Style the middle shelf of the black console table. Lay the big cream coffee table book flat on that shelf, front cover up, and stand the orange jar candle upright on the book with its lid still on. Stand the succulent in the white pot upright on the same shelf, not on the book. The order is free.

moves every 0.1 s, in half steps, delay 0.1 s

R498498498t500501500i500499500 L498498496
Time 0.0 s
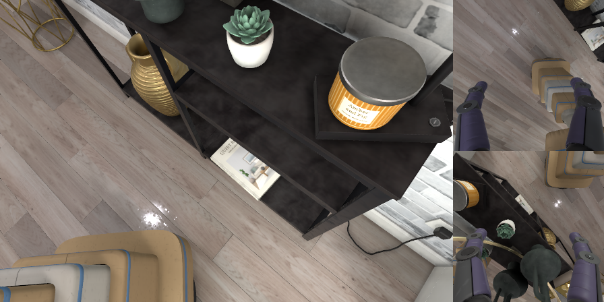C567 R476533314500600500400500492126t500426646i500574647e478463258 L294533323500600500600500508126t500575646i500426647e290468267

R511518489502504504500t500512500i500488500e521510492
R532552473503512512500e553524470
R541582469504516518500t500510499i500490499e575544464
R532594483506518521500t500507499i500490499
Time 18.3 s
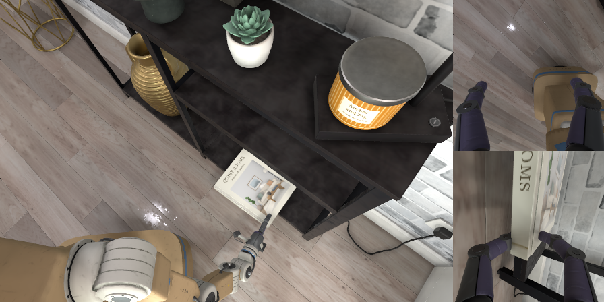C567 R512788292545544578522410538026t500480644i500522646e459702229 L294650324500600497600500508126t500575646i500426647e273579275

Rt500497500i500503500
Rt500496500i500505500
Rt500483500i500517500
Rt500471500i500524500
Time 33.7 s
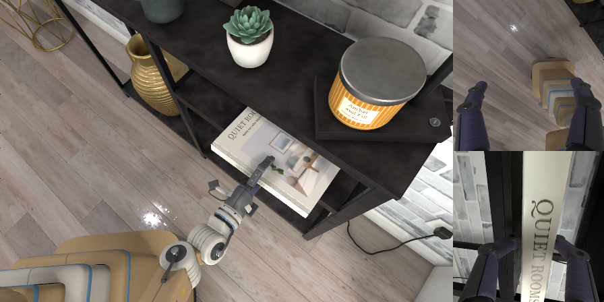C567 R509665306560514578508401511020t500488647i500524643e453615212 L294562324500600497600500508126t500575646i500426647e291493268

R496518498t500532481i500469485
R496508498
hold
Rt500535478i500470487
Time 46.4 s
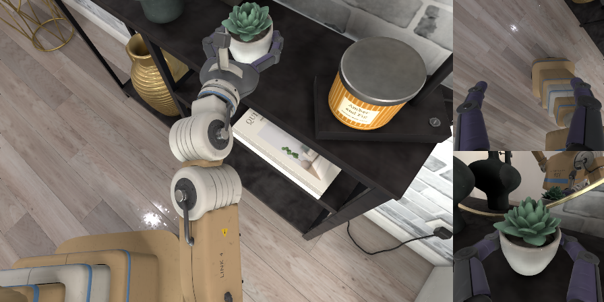C567 R498595344529517594595500470074t500456646i500547647e485603223 L294561324500600497600500508126t500575646i500426647e291492268

R424482473
R414488471500502500500
R408496468500502500500
R410502470500504500500
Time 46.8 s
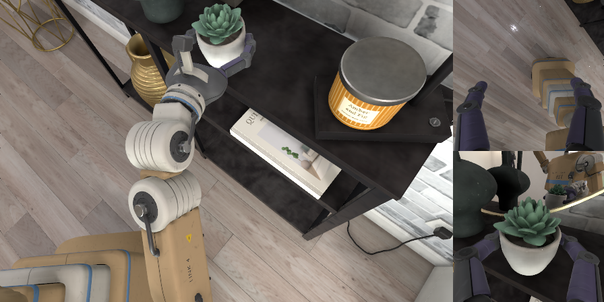C567 R482592338530518594595500469074t500456646i500547647e466613223 L294562324500600497600500508126t500575646i500426647e291492268

R414516475
R417532481
R429554486502502500500
R446568493
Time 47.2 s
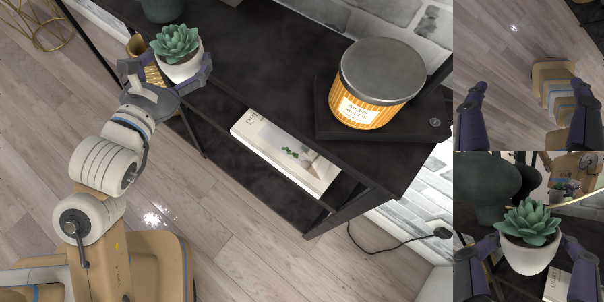C567 R467596334532518593595500468074t500456646i500547647e444617220 L294562324500600497600500508126t500575646i500426647e291492268

R462582501500502500500
R475586508
R487588511
R497588514
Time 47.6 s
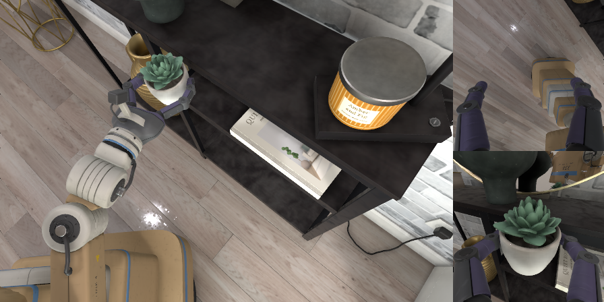C567 R458613334533517593594500466074t500456646i500547647e437616214 L294562324500600497600500508126t500575646i500426647e291492268

R503588516
R504588520
R508586525
R514580529
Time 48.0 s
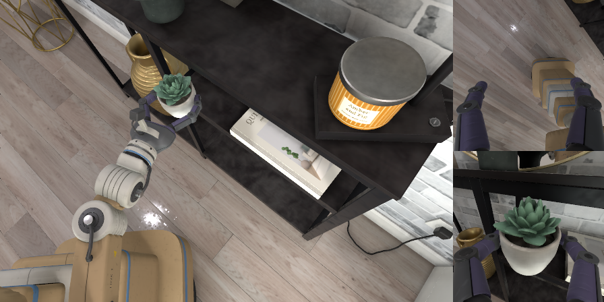C567 R458635338533517593594500466074t500456646i500547647e439617219 L294562324500600497600500508126t500575646i500426647e291492268

R521574536
R528568545
R539552556
R545534564
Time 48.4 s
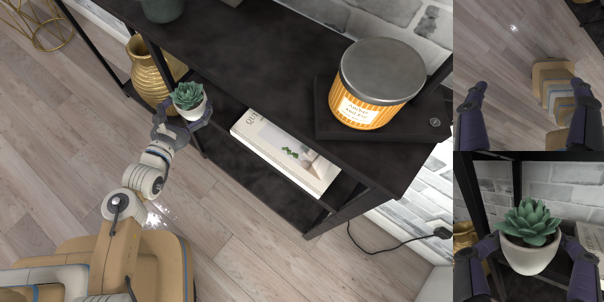C567 R462650346533517593594500466074t500456646i500547647e440617228 L294562324500600497600500508126t500575646i500426647e291492268

R549516564498502500500
R547504560
R540500552
R535502541
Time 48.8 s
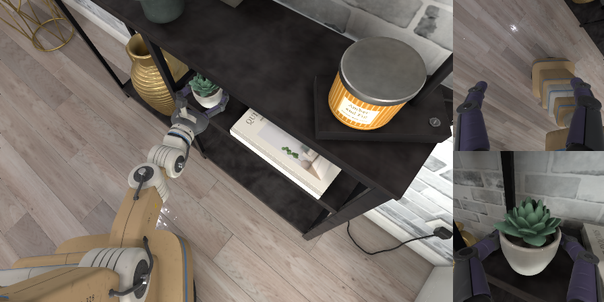C567 R473655361534517592594500465074t500456646i500547647e445614249 L294562324500600497600500508126t500575646i500426647e291492268

R522508526
R513512515
R505514506
R500512500
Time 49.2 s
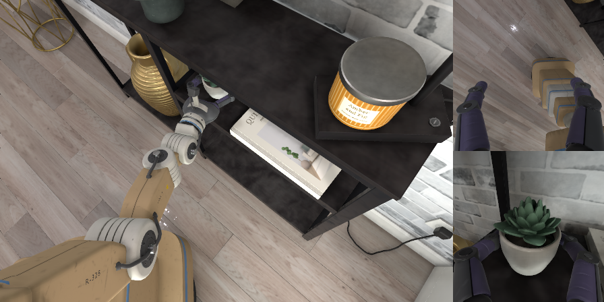C567 R477658366534517592594500465074t500456646i500547647e447612255 L294561324500600497600500508126t500575646i500426647e291492268

hold
R498498498
hold
hold
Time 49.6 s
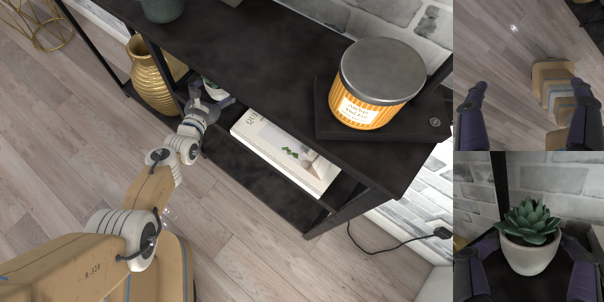C567 R477660367534517592594500465074t500456646i500547647e447611258 L294561324500600497600500508126t500575646i500426647e291492268

hold
hold
hold
R502496498
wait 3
Rt500509499i500486499
Rt500501500i500500501
Rt500498500i500502500
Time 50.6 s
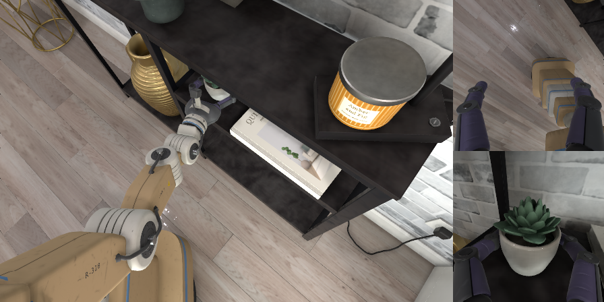C567 R477660367534517592594500465075t500455646i500547647e447611258 L294562324500600497600500508126t500575646i500426647e291492268

Rt500496500i500504500
Rt500488500i500510500
Rt500487500i500512500
Rt500491500i500506500
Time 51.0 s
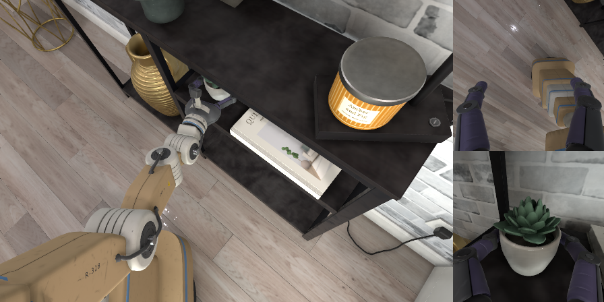C567 R477660367534517592594500465086t500450646i500552647e447611258 L294562324500600497600500508126t500575646i500426647e291492268

Rt500497500
hold
hold
R493496485
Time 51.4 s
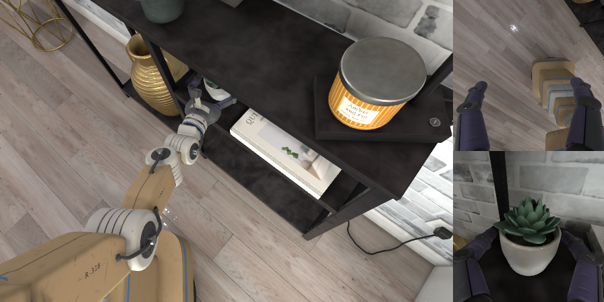C567 R477660367534517592594500465100t500441646i500558647e447611258 L294562324500600497600500508126t500575646i500426647e291492268

R485494463
R475490436e495526421
R471486415
R478478406502502500500t500488500i500512500
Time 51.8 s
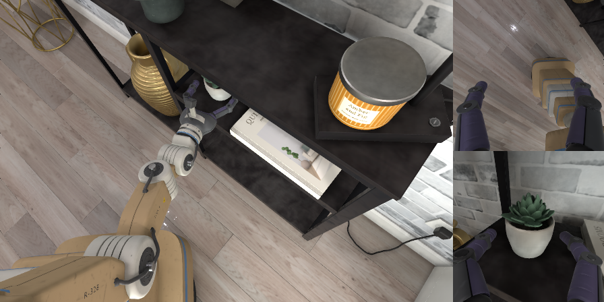C567 R474659358534518592594500466100t500441646i500558647e446615248 L294561324500600497600500508126t500575646i500426647e291492268

R494464401504506498500t500484500i500516500
R512450409504510498500i500513499
R527442418506510499500
R537436425506512497500
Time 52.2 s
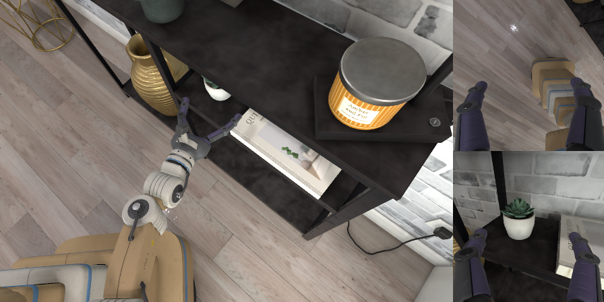C567 R475650336539517591592500460126t500425646i500573647e445617220 L294562324500600497600500508126t500575646i500426647e291492268

R542432427506512497500e512486431
R546428428504512496500e514484433
R548428430504512496500e513482439
R546430434504512496500e511480445
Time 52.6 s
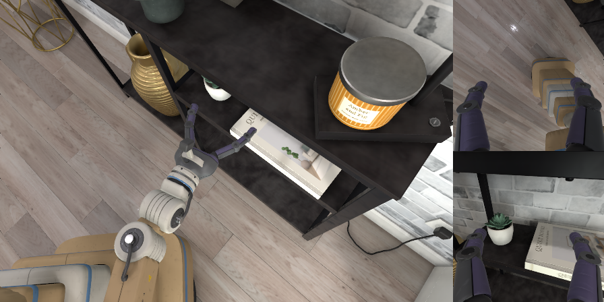C567 R483638323546514588589500454126t500425646i500574646e448614209 L294562324500600497600500508126t500575646i500426647e291492268

R548428432506512497500
R550430436506512499500
R554430436504512498500
R555428442504510496500
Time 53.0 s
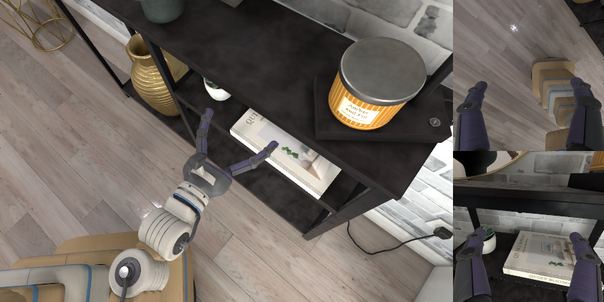C567 R495622308554511584584500446126t500425646i500574646e451608194 L294562324500600497600500508126t500575646i500426647e291493268

R557426447504508496500
R562424455504508498500
R566424459502508498500
R567424466502508498500
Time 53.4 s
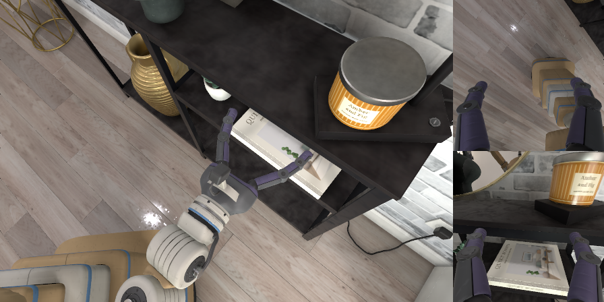C567 R509606298558509581581500441126t500425646i500574646e460600186 L294562324500600497600500508126t500575646i500426647e291493269

R569426470502508498500
R571426472502506498500
R573424472502506498500
R554440479
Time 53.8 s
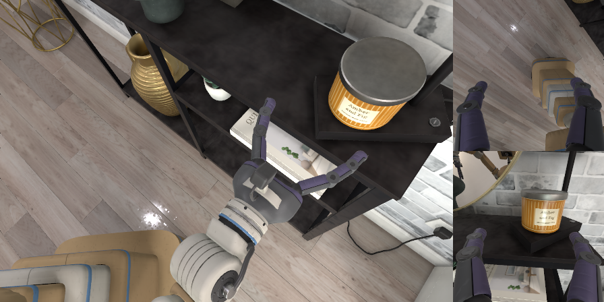C567 R522593293561508579579500438126t500425646i500574646e470593182 L294562324500600497600500508126t500575646i500426647e291493269

R527466488502504498500
Re508496503
R498496498
hold
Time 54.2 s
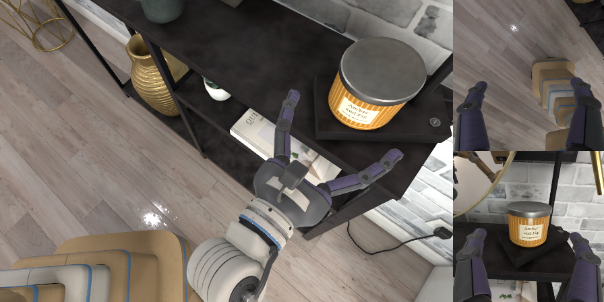C567 R528587291563507577578500437126t500425646i500574646e478585180 L294562324500600497600500508126t500575646i500426647e291493269

hold
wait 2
R496496498
hold
hold
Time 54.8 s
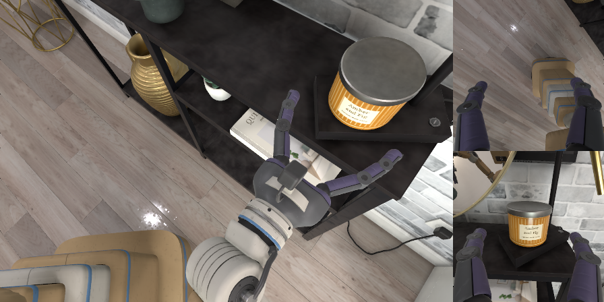C567 R527587291563506577577500437126t500425646i500574646e478586180 L294562324500600497600500508126t500575646i500426647e291492269

hold
R516500521
R534504543
R546506554
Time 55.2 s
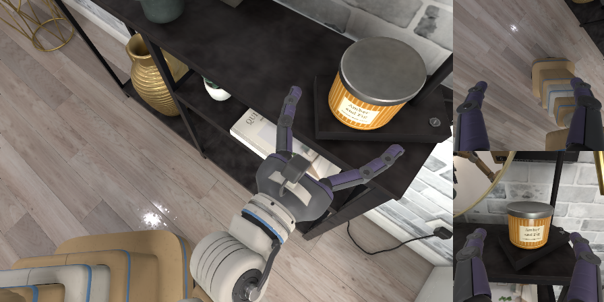C567 R531588296563506577578500437126t500425646i500574646e482587185 L294562324500600497600500508126t500575646i500426647e291492269

R544506552
R538504545
R531502537
R526502528
